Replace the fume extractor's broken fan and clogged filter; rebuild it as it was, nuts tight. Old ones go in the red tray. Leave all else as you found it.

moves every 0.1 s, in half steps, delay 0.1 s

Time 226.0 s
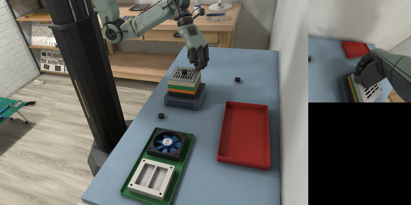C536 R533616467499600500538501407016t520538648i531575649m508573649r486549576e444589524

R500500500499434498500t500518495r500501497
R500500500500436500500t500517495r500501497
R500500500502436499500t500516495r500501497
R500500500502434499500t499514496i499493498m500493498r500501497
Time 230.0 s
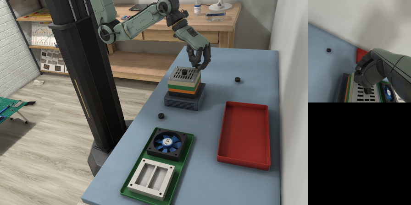C536 R533616467499600500578501438015t520540648i531574649m508573649r486550570e439590524

R500500500500434500500t499514496i498494498m500495498r500501498
R502500499500432500500t499512496i499494498r500501499
R502500499502430499500m500495498
R501500497502426499500i499495498
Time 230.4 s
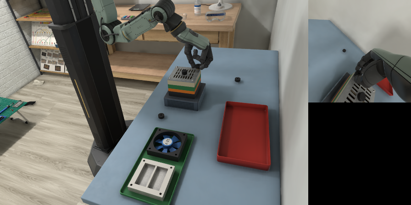C536 R533616467500600499599500484015t519539648i531574649m508574649r486551568e442589520

R501500497501420502500t500514496
R502498499501422502500t500508498i499497499m500497499
R502498499503432501500t500501500i500499500m500499500
R500498500503462501500t500499500i501500500m500501500
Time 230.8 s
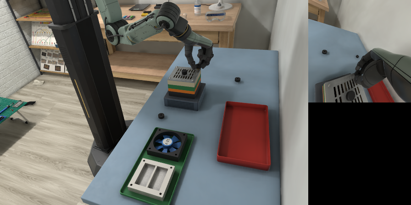C536 R533616467500600499591500541016t519539648i531574649m508574649r486551568e451587509

R500500500501510502500
R499500503501550502500t499499500i500501500m500501500
R499500503500572500500m500502500
R498500501500580500500t500496500i499505500m500504500
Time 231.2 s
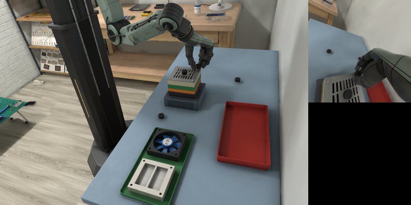C536 R533616467500600500592500540019t519537649i532575649m508575649r486551568e451586509

R498500501500578500500
R501500502497574499500i500502500r500499501
R501500502497570499500m500502500r500498506
R499500503500568500500r500497508
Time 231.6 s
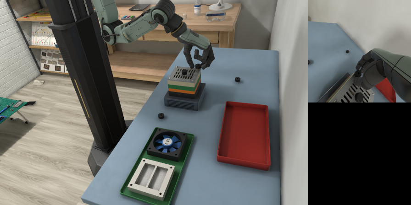C536 R533616467500600500598500482027t519533649i531580649m508579649r486551568e442589520

R499500503500566500500i500501500r500498508
R501502502498566501500r500500506
R503500501498564501500
R503500501498564501500t501499500r500500502
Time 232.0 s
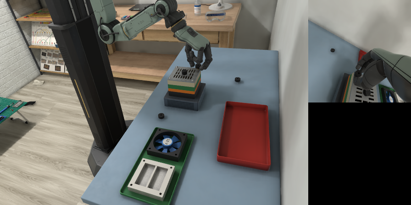C536 R533616467500600501577501436028t519533649i531580650m508580649r486548578e439590525

R500500500498566501500
R500500500498568501500
R501500502498572501500
R503500501500570500500t500503500i500498500m500498500
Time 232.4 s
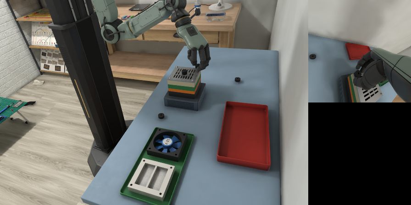C536 R533616467500600500536500407029t520532649i531580650m508580649r486548580e444589524

R503500501501560502500t500505500i500496500m500496500
R500500500502542503500
R500500500501520502500t500504500i500496500m500496500
Rt500503500i500496500m500496500
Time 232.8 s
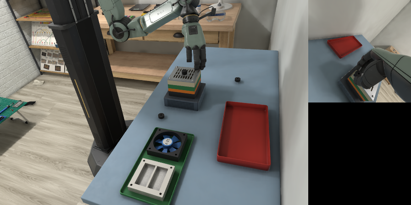C536 R534616467501600500493500400022t520536649i531577650m508577649r486548580e454588522

Rt501512496i499495498m500495498r500500499
Rt503527490i498490496m500489495r500500496
Rt503531487i498487495m499487493
R500500500499496503500t502522492i498491497m499490496r500500496
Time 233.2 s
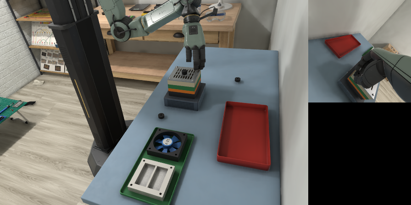C536 R534616467500600500491500400016t520539648i531574649m508574649r486548578e455588522

R499500498500480500500t502524491i498490497m500490495r500500497
R499500498500462500500t502526490i498489496m500489495r500500497
R499498498500444500500t502522492i499490497m500490496r500501497
R499500498500430500500t502524491r500501497
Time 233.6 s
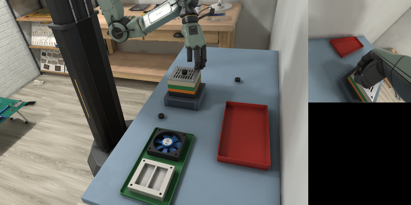C536 R534616467500600500505500400015t520540648i530574649m508574649r487548573e451588523

R499500498501428497500
R499500498501430497500t501523492r500501497
R499500498500432500500t501521492i498491497
R499500498500434500500m500491496r500501498
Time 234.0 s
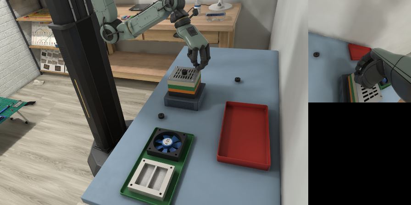C536 R533616467500600500555500417015t520540648i531573649m508574649r486550570e441590525

R501500497501436497500t501520493i498492497r500502499
R499500498501436497500
R499500498500434500500t502521492
R502500499500432500500t502521492i498491497
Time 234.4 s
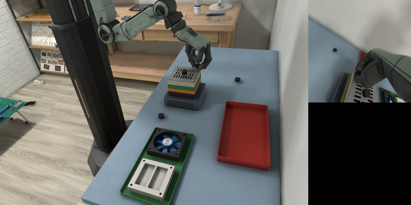C536 R533616467500600500588500453015t519540648i531574649m508574649r486552568e439590524

R502500499502430499500t503522492i498490497m500489495
R501500497502428499500t503525491i498489497m500488495
R501500497502422499500i498489496
R502500499501420502500
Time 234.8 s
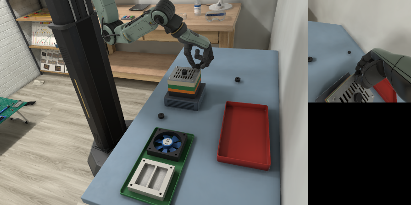C536 R533616467500600499600500504015t519540647i530574649m508575649r486552568e445589517

R502500499501426502500t503524491
R502498499503438501500
R502496499503464501500t503523492i499490497m499489495
hold
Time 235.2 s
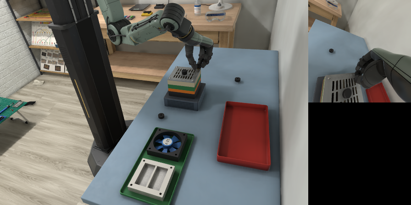C536 R533616467501600499583500556015t519540647i530573649m508575649r486552568e454585505

R500494500500498500500
R501494502
Rt502519493i498491497m500490496
Rt502513496i498494498m500493497r500500499
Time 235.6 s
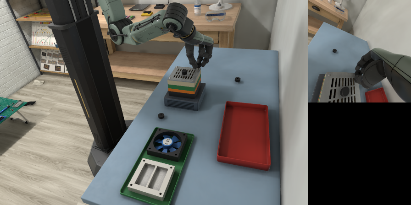C536 R533615467501600500580500560014t519541647i531574649m507575649r486552568e456584504

hold
hold
hold
R500492500
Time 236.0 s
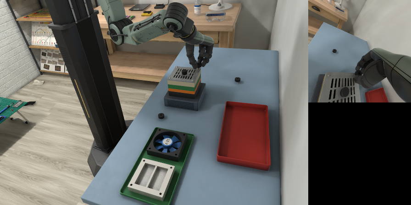C536 R533615467500600500580500560015t519540648i530574649m507575649r486552567e456584504

R500482500t502516495i499493498m500492497
R500474500
R502472503501502502500
R512480516501508502500
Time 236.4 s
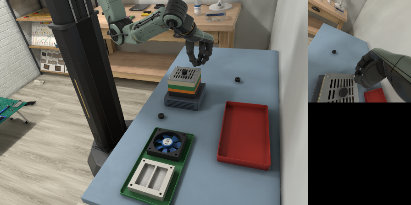C536 R533611467501600500580500560015t519540648i531574649m507575649r486552567e457584503

R527492531500516500500
R542506554500526500500
R558520573500536500500
R567540584499544498500t502519493i498491497m500490496r500500501
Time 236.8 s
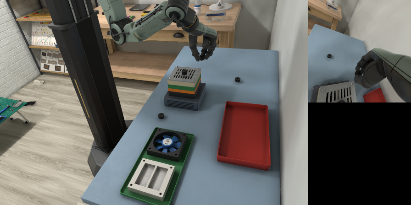C536 R539609473500600500587500550015t519540648i531574649m507575649r486552567e456585507

R571560591499548498500t502522492i498489496m500489495
R572576593499546498500t502523491m500488495
R571584588501546497500t503525491i498487496m500486495
R567588584500544496500t503526491i498487496m500486494
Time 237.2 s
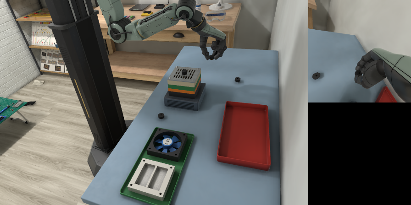C536 R554621493498600500598502518014t519541647i531574649m508575649r486552568e452588519

R562588580498540497500
R547584563498532497500t503524491i498488496m499487494
R534576543500522496500t503521493i498490497m499488495
R517558522t503518494i498491497m500489496
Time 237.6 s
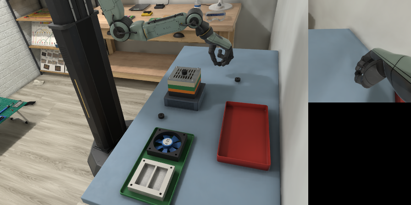C536 R567640509498600500599502488014t519541648i531573649m508574649r486552568e453588524

R505538509t503517494m500490496
R500520500499502498500t502516495i498492497m500491496
Rt501513496i499493498m500492497
Rt501511497i499495499m500494498
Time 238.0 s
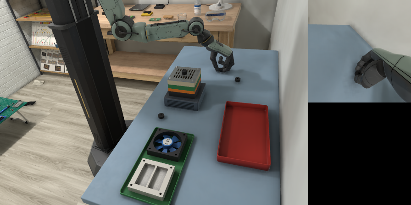C536 R570649512500600500599500483015t519540648i531574649m508574649r486552568e454588525

Rt501511497
Rt501508498i499496499m500495498
Rt500503499i500498499m500498499
Rt500501500i500500499m500501500
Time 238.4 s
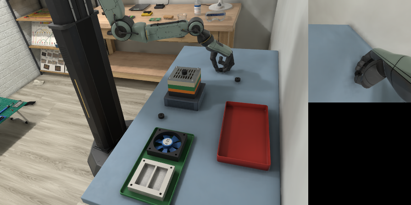C536 R570649512500600500599500483016t519539648i531574649m508575649r486552568e454588525

Rt500500499i500501500
Rt500499500i500501500m500501500
Ri500501500m500501500
Rt500498500i500503500m500503500
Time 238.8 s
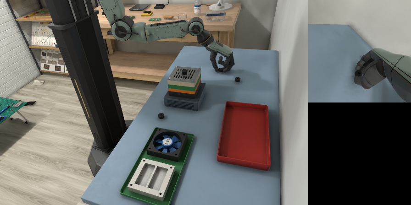C536 R570649512500600500599500483019t519537648i531575649m508576649r486552568e454588525

Rt500493500i500508500m500507500r500499503
Rt500491500i500510500m500509500r500498506
Ri500506501m500505501r500499506
Rr500499506
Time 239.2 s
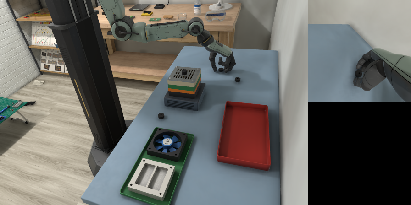C536 R569650512500600500599500483035t519530648i531584649m508584649r487550572e454588525

Rr500499505
R500498500r500498505
R500490500
R500480500i500498500m501498500
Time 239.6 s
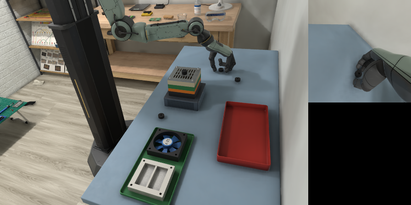C536 R570649512500600500599500483037t519528648i531585650m508585650r487549579e454588525

R497462499t501501500m500498499
R494442494t501508499i499495499m500495498r500500498
R482424480500502500500t500501501i500499500m500499500r500501500
R466414464500504500500t500503500i500498500m500498500
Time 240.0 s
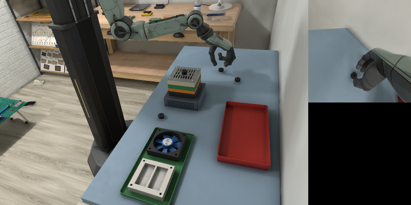C536 R568639511500600500598500483030t520532648i531581650m508581649r487548579e453588525

R443410445501508502500t500497501i500501501m500502501r500500501
R427410429501510502500i500501500
R420412421501510502500
R417418419499510503500
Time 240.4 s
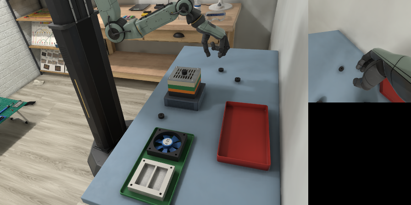C536 R555619498501600500597499477033t519530649i531582650m508582650r487549580e447589524

R415434415499510503500
R416454417499510503500
R416472417499512503500
R416488417499512503500
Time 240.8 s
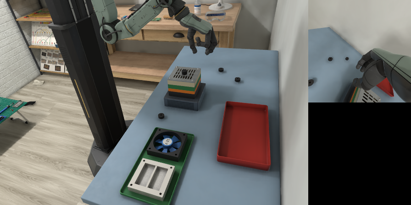C536 R537606480501600500595499469034t519530649i531582650m508583650r487549580e441590524

R420498421499510503500
R430500430499508503500
R450502448499508503500
R467502466
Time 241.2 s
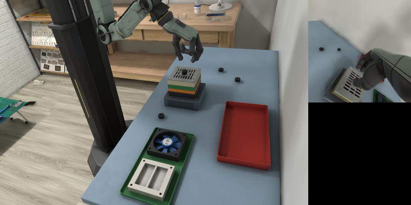C536 R521605464501600500593499463034t519530649i531582650m508583650r487549580e437590524

R484502484
R494502494
hold
R500500500
hold
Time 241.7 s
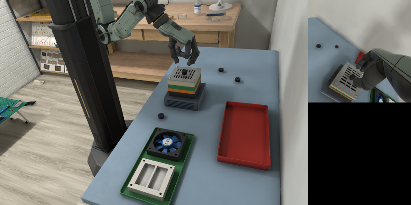C536 R518605461500600500592500461034t519530649i531582650m508583650r487549580e437590524

hold
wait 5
R500516500
R500532500
R500544500502502499500
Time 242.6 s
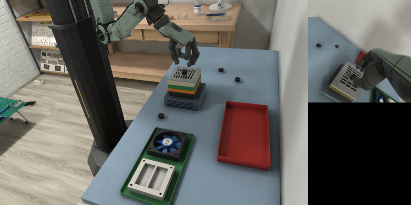C536 R518608461500600500592500461034t519530649i531582650m508583650r487549580e437590524

R500546500
R500536500500500500500
R500520500t500503500i500498500m500498500
Rt500506500i500495500m500495500
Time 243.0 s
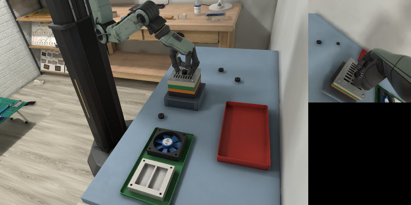C536 R518616461500600500592500461034t519530649i531582650m508583650r487549580e434590527

Rt500506500i500492500m500491500
Rt500505500i500495500m500495500
Rt500505500i500495500m500495500
Rt500502500i500499500m500499500
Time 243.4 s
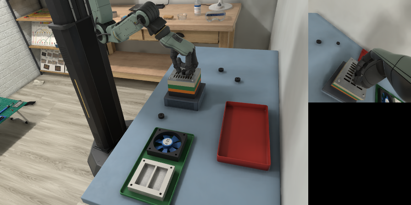C536 R518617461500600500592500461019t520537649i531575650m508575650r487549580e434590527

Rt500509497i499495498m500495498r500500499
Rt501518494i498491497m500491496r500500496
R500498500t502522492i498489496m499489495
R500490500t502522492i498489496m499488495r500500496
R500482500r500500497
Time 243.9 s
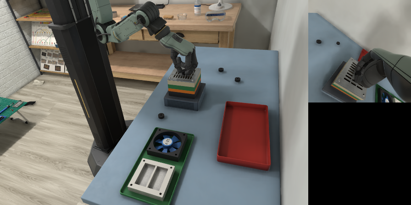C536 R518617461500600500592500461012t520541648i530572649m508573649r487549576e434590527

R502472499i499489496r500500497
R509466499r500501497
R529476497i499489497r500501497
R551488496
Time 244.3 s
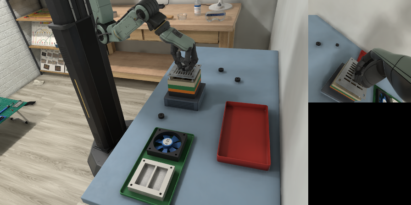C536 R519611461500600500592500461012t520541648i531572649m508572649r487549572e436590525

R575496494t502520493i498490497m500490496r500501497
R593498493t502518494i498491497
R603500491t502517494i498492497m500491496r500501498
R608502491t502516495i498493497r500501499
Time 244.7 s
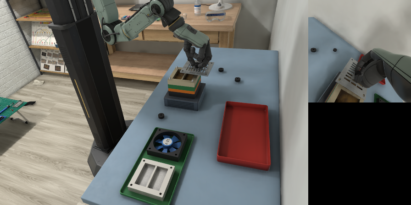C536 R534610460499600500592501461012t520541648i531571649m508572649r486550569e445589518

R608510491t501515496i498493498m500492497
R608520491t501514496
R605538490
R601554491t501512496i498493498m500493497
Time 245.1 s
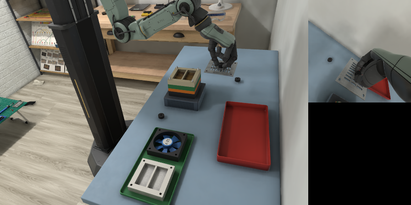C536 R558612458499600501592501461012t520541648i531572650m508573650r486551568e461584509

R588566493t501511496i499494498
R573574495t501510497i499495498m500494497
R546576496
R524574498t501512496i498494498m499493497
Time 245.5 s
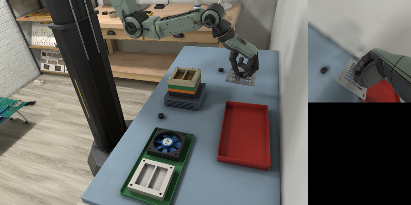C536 R578626456499600501592502461013t520540648i531572650m508572650r486551568e474578505

R508564498t501514496i498493498
R499554498t501515495m500492497
R497536499t501516495i499492498
R497520499i499492497
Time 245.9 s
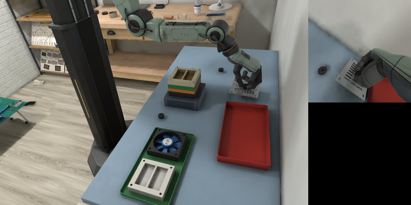C536 R581641456499600501592501461012t520541648i531572650m508572649r486551568e476577504

Rt501515495
Rt501514496
Ri498493498
R500500500
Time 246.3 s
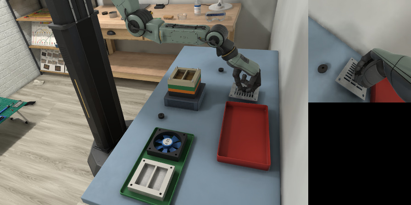C536 R581643456500600500592500461012t520541648i531572649m508572650r486551568e476577504

hold
Rt501513496m499493497
hold
Rt500512496i499494498
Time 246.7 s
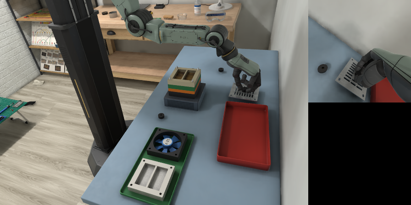C536 R581643456500600500592500461012t520540648i531572650m508572650r486551568e476577504

hold
hold
R498516501501498497500
R498530501501494497500
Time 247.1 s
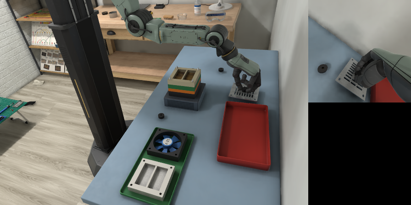C536 R581643456500600500592500461012t520540648i531572650m507572650r486551568e476577504

R497526499501492497500t501513496i499493498
R499512498500494496500t501514496
hold
hold
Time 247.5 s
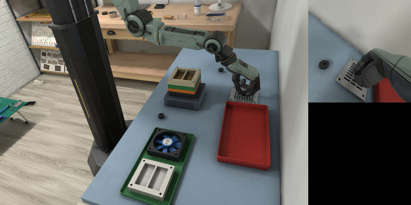C536 R581648456503600501594498465012t520540648i531572650m507572650r486551568e476577504

Rt500513496
hold
R500502500t500512496i498494498
R499502503500498500500
hold
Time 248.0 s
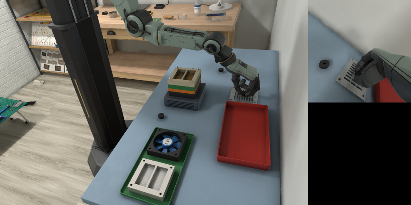C536 R581648456503600501594497465012t520540648i531572650m507572649r486551568e475577504

R500502500
Rt501513496i499493498
Rt501514496
Rt500507498i499497499m500496499
Rt499500500i499500500m500499500
R500500500t500499500i500501500m500501500
hold
R500498500t500499500i500501500m500501500
Ri500501500m500501500
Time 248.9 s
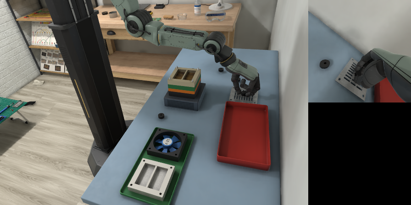C536 R581648456503600501594497466016t520538648i531573650m507573650r486551568e475577504

R500492500t500495500i500505500m500506500r500500501
R500484500t500492500i500508500m500510500r500498505
R498468501i500507500m501508500r500499506
R496448500m501503500r500499507
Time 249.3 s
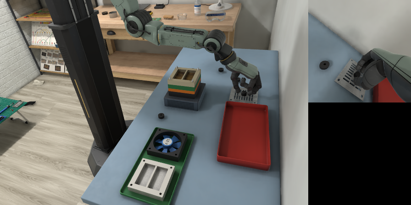C536 R580646456503600501594497466029t519532648i531580650m507581650r487550571e475578504

R482432501r500499506
R463422503501502502500t500496500i500504500m500503500r500499505
R444420507t500493500i500507500m500507500r500499503
R429424509t500490500i500510500m500510500
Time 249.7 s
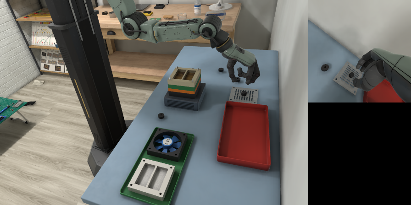C536 R575630457503600500594497465037t519528648i531584650m508585650r487549579e470580506

R415430509501502502500t500489500i500511500m500510500
R402436510t500489500i500511500m500510500
R390442513500502504500i500507500
R382460512501502506500
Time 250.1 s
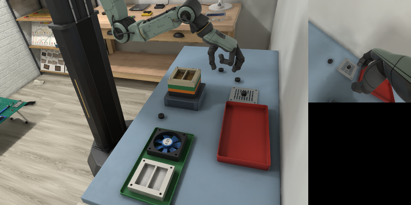C536 R555615459503600500593497464064t519515648i531598650m508598650r487548579e458585511

R382478512
R383492514502502503500
R385500513500504504500
R398502510
